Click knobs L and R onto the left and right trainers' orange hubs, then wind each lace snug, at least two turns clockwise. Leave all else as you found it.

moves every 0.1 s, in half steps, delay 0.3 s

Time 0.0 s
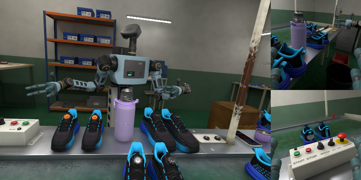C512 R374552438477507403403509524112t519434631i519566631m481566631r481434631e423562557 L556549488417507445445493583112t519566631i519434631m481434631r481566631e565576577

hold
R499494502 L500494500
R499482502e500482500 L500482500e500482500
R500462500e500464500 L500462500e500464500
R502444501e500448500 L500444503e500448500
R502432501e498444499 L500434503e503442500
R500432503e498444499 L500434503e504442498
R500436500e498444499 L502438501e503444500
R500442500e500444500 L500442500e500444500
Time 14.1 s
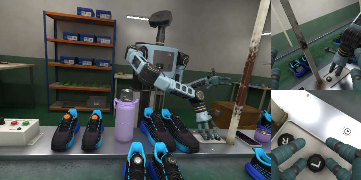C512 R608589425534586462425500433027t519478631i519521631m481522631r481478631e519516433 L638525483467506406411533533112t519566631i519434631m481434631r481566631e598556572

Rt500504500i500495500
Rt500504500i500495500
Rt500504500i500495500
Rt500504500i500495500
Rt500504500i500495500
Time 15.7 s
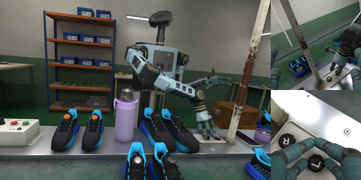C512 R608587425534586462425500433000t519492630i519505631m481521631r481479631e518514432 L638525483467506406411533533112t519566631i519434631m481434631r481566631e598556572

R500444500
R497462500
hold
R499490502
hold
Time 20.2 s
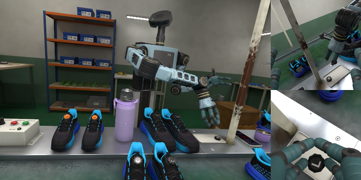C512 R609564424534586463425502434000t519492630i519505631m481521631r481479631e517505429 L638525483467506406411533533112t519566631i519434631m481434631r481566631e598556572

R447364482508510496500
R427372482507510497500
R410382482506510502500
R394396484505512503500
R383408485504514505500
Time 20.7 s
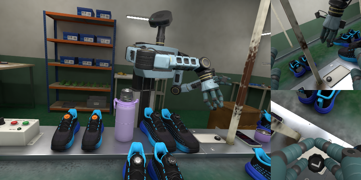C512 R603540421535587465422507438000t519492630i519505631m481521631r481479631e509495425 L638525483467506406411533533112t519566631i519434631m481434631r481566631e598556572

R372420487502514504500
R366430488502514504500
R360442489501516506500e385472514
R358452490503516507500i500497498
R354460492503518507500
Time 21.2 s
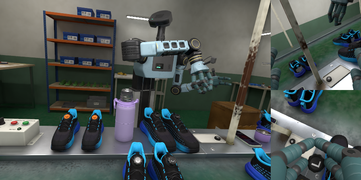C512 R581522417531588464417507445000t519492630i519505631m481521631r481479631e490488424 L638525483467506406411533533112t519566631i519434631m481434631r481566631e598556572

R353466493503518507500
R350472494503518507500
R349478496501518508500
R349484496501518508500
R349490498503518510500
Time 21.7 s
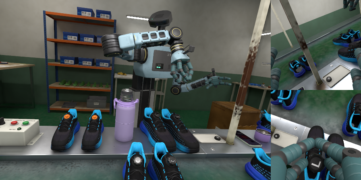C512 R553514415525589462411505454000t519492630i519505630m481521631r481479631e466485430 L637525483467506406411533533112t519566631i519434631m481434631r481566631e598556572

R349496498505516511500
R349500498509516511500
R349506498515516513500
R351512499520518514500
R351520499524516515500
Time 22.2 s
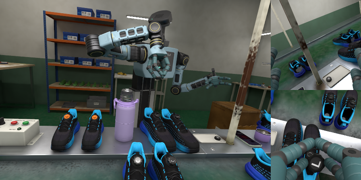C512 R521512414515591462406501465000t519492630i519505630m481521631r481479631e443486446 L637525483467506406411533533112t519566631i519434631m481434631r481566631e599556572

R352528501527516514500e448514593
R354536502529514511500e459516589
R356544503530514509500
R360556504531514508500
R363568506530514506500
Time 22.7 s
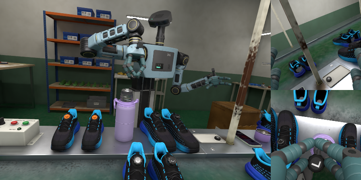C512 R493517414504597476403498475000t519492630i519505630m481521631r481479631e431488465 L637525483467506406411533533112t519566631i519434631m481434631r481566631e599556572

R372580507528512505500
R381588509525510503500e486500561
R397590510519508501500e491502550
R414586510512508501500e493504541
R435572508506506502500
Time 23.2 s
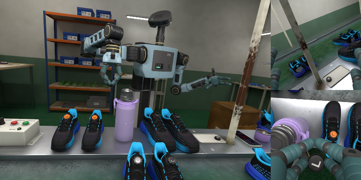C512 R470529414501600493402500481000t519492630i519505630m481521631r481479631e427489480 L637525483467506406411533533112t519566631i519434631m481434631r481566631e599556572

R454556509503504502500
R474534506
R487518505
hold
hold
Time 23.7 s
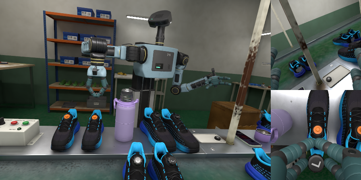C512 R457543416500600499401500485000t519492630i519505630m481521631r481479631e426489486 L637525483467506406411533533112t519566631i519434631m481434631r481566631e599556572

hold
hold
R502498501
hold
R504498501
R506498502
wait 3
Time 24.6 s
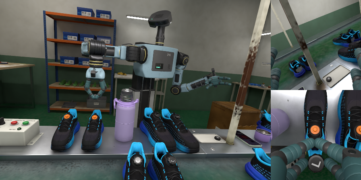C512 R456544416500600499401500485000t519492630i519505630m481521631r481479631e426489486 L637525483467506406411533533112t519566631i519434631m481434631r481566631e599556572

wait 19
R502508494
R502522487
R503540475500502500500
R505554465
R506564460i500496498
